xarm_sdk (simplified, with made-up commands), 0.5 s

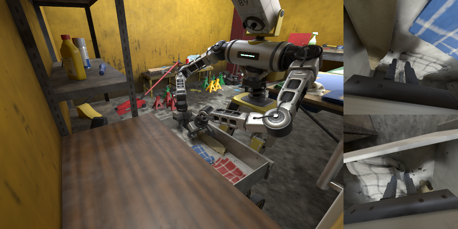R 362 -170 731, 0 14 -99, -100 -3 0, 23. L 360 -96 733, 1 -51 -86, 100 2 0, 22. Base. Camera 854 517 1269, -45 -76 -46, -85 52 -2
right.set_servo_cartesian([362.0, -169.8, 731.0, -179.8, 7.9, -88.5])
right.set_gripper_position(176)
left.set_servo_cartesian([359.7, -95.6, 732.6, 179.9, 30.7, 91.2])
left.set_gripper_position(173)
base.move(0.0, 0.0, 0.0)

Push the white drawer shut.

right.set_servo_cartesian([356.6, -170.9, 771.8, -178.7, 7.8, -88.4])
right.set_gripper_position(246)
left.set_servo_cartesian([352.2, -90.7, 772.9, 179.8, 29.1, 91.3])
left.set_gripper_position(142)
